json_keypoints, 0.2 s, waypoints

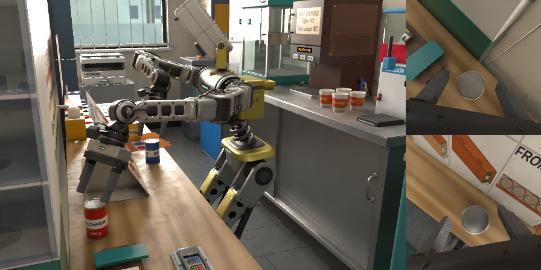R 371 147 114, 28 32 -91, 75 -66 0, 80. L 592 610 115, 43 30 -85, 58 -82 0, 80. Base. Camera 593 1490 505, -29 -92 -28, -95 30 -1
{"right": {"points": [337.7, 108.8, 222.3, 333.1, 180.0, 113.7, 408.7, 114.3, 113.5]}, "left": {"points": [540.7, 573.5, 217.0, 621.1, 568.9, 115.0, 563.2, 650.5, 114.7]}, "base": [0.0, 0.0, 0.000]}

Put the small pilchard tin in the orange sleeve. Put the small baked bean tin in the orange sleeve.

{"right": {"points": [337.6, 108.8, 222.4, 332.9, 180.1, 113.7, 408.5, 114.4, 113.6]}, "left": {"points": [541.0, 572.0, 217.1, 621.6, 568.0, 115.2, 563.6, 649.4, 115.2]}}
